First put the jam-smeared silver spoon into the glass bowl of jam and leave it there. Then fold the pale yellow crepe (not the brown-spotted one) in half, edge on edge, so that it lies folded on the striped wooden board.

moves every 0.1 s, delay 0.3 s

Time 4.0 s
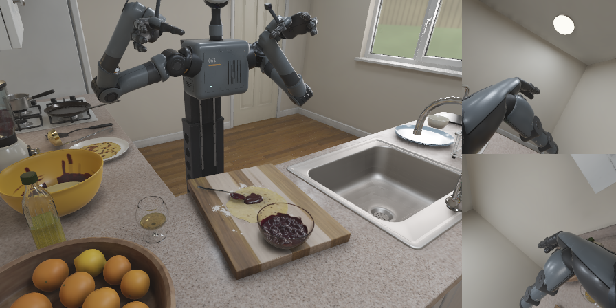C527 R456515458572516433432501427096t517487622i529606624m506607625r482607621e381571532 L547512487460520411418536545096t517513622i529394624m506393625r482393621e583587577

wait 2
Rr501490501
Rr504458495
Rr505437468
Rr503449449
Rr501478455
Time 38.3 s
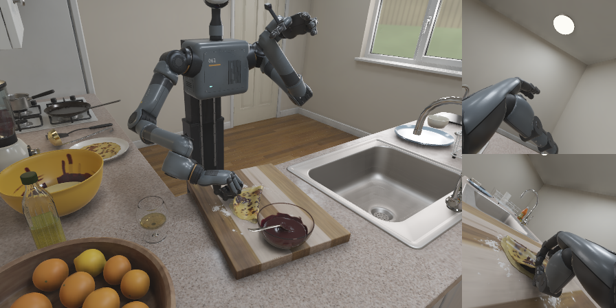C527 R507636443554584490582445484000t517536607i524548608m506544567r487542560e414603523 L547512487459520411418536545096t517513622i529394624m506393625r482393621e583587576

hold
hold
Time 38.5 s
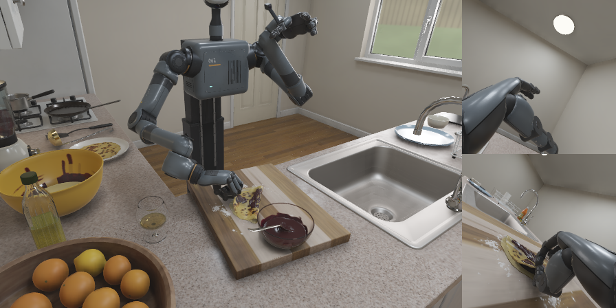C527 R507636443554584490582445484000t517536607i524548608m506544567r487542560e414603523 L547512487459520411418536545096t517513622i529394624m506393625r482393621e583587576

hold
hold
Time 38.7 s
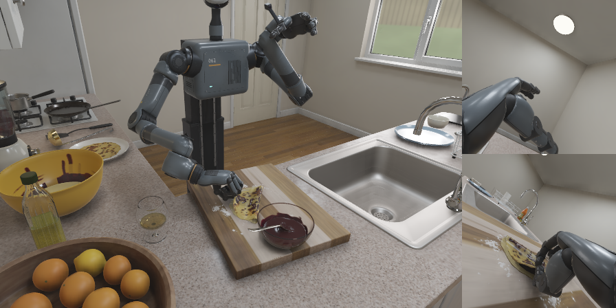C527 R507636443554584490582445484000t517536607i524548608m506544567r487542560e414603523 L547512487459520411418536545096t517513622i529394624m506393625r482393621e583587576

hold
hold
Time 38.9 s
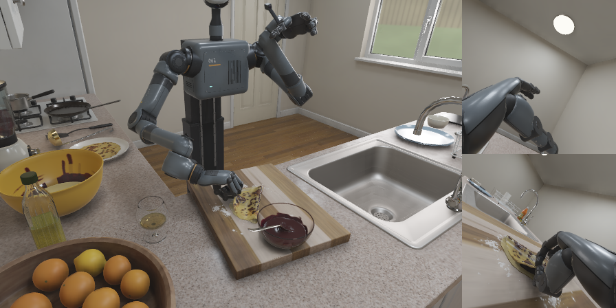C527 R507636443554584490582445484000t517536607i524548608m506544567r487542560e414603523 L547512487459520411418536545096t517513622i529394624m506393625r482393621e583587576

R495500501
R492500501
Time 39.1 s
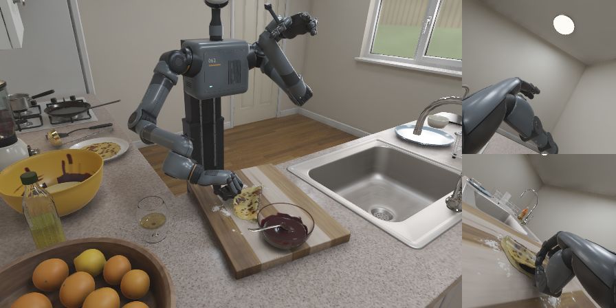C527 R507636443554584490582445484000t517536607i524548608m506544567r487542560e414603523 L547512487459520411418536545096t517513622i529394624m506393625r482393621e583587576

R494500501
R498500501
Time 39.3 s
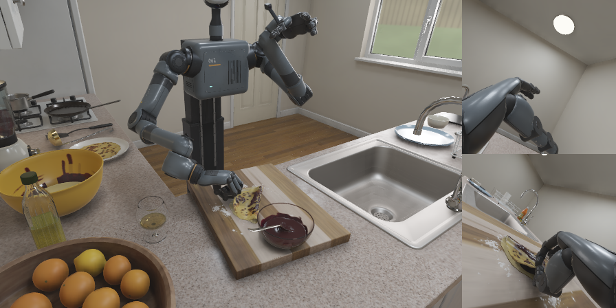C527 R507636443554584490582445484000t517536607i524548608m506544567r487542560e414603524 L547512487459520411418536545096t517513622i529394624m506393625r482393621e583587577

hold
hold
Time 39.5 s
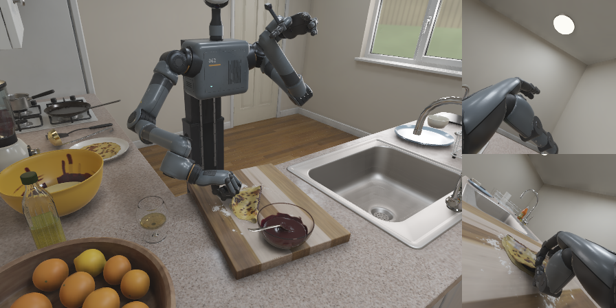C527 R505636443554584490582445484000t517536607i524548608m506544567r487542560e413603524 L546512487459520411418536545096t517513622i529394624m506393625r482393621e583587576

hold
Rt500499500i500503500m500500501r500499501
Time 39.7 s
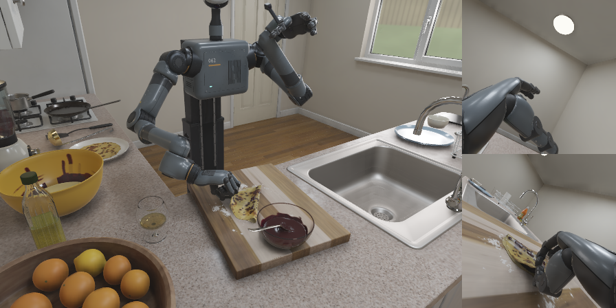C527 R505636443554584490582445484000t517536607i524548608m506544567r487542560e413603524 L546512487459520411418536545096t517513622i529394624m506393625r482393621e583587576

Rt500493502i501513501m500500505r500499505
Rt500489502i502519501m500500506r500499507
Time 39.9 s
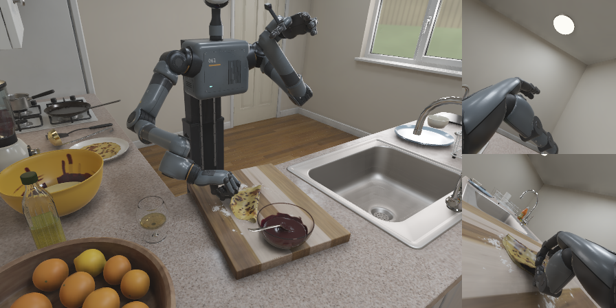C527 R505636443554584490582445484000t517536607i524548608m506544567r487542560e413603524 L547512487459520411418536545096t517513622i529394624m506393625r482393621e583587576

Rt500490502i502516501m500500506
Rt500494500
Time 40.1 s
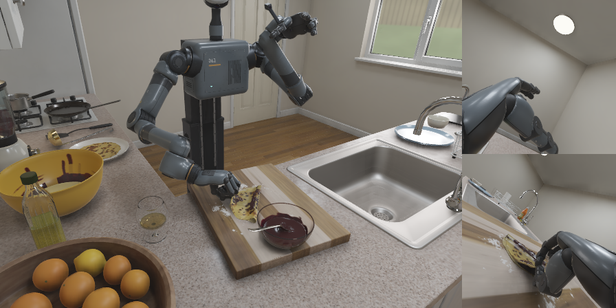C527 R505636443554584490582445484000t517536607i524549608m506544568r487541560e413603524 L547512487459520411418536545096t517513622i529394624m506393625r482393621e583587576

Rt500498499
hold
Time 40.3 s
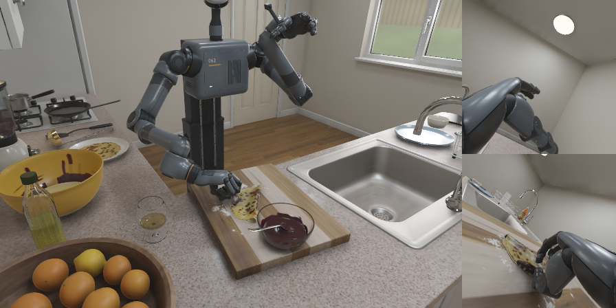C527 R505636443554584490582445484008t517528609i525563609m506544573r487540565e413603524 L546512487459520411418536545096t517513622i529394624m506393625r482393621e583587576

hold
hold
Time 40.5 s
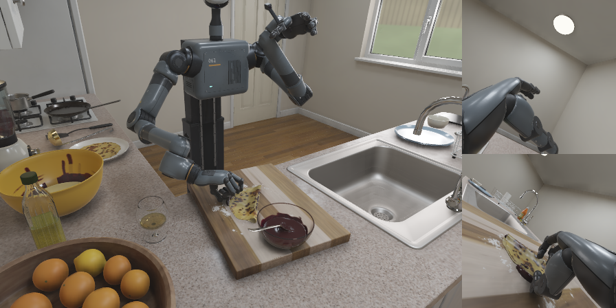C527 R505636443554584490582445484014t517525609i526568609m506544575r487541567e413603524 L547512487459520411418536545096t517513622i529394624m506393625r482393621e583587576

R493499502e493496501
R484497503
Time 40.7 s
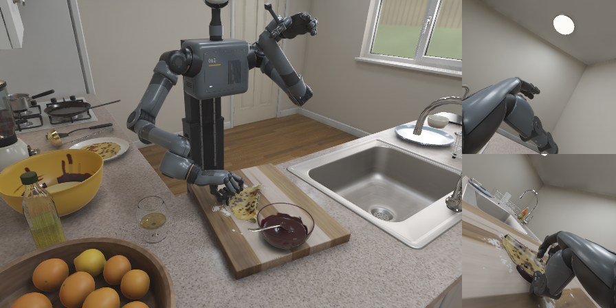C527 R505636443554584490582445484015t517525608i526568609m506544575r487541567e413603524 L546512487459520411418536545096t517513622i529394624m506393625r482393621e583587576

R476492504498500500500
R472486506496501501500
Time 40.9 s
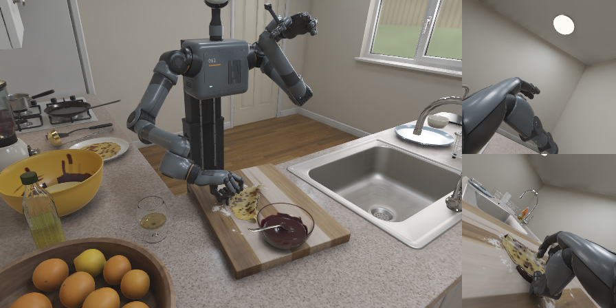C527 R505636443554584490582445484015t517525608i526568609m506544575r487541567e411603524 L547512487459520411418536545096t517513622i529394624m506393625r482393621e583587577

R477481506491503503500
R485478505486504504500
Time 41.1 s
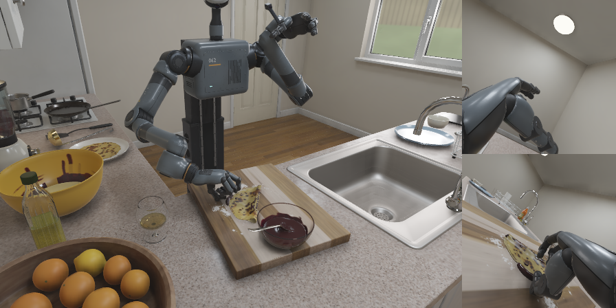C527 R501635444554584490582445484015t517525608i526568609m506544575r487541567e408602526 L547512487459520411418536545096t517513622i529394624m506393625r482393621e583587577

R491478505484505504500
R493479505483505504500
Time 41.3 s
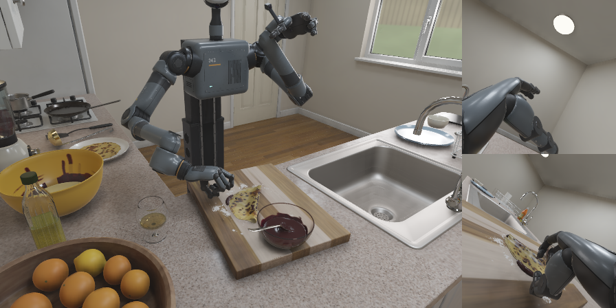C527 R494632445552584485583446486015t517525608i526568609m506544575r487541567e402600530 L546512487459520411418536545096t517513622i529394624m506393625r482393621e583587577

R493480505483505505500
R493480505483505505500
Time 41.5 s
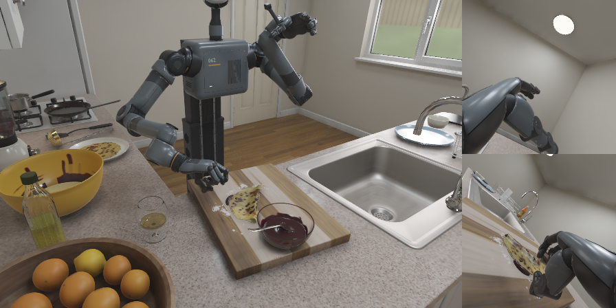C527 R491627446549583473584447489015t517525608i526568609m506544575r487541567e397599534 L546512487459520411418536545096t517513622i529394624m506393625r482393621e583587577

R494481505483505504500
R494481504483505504500
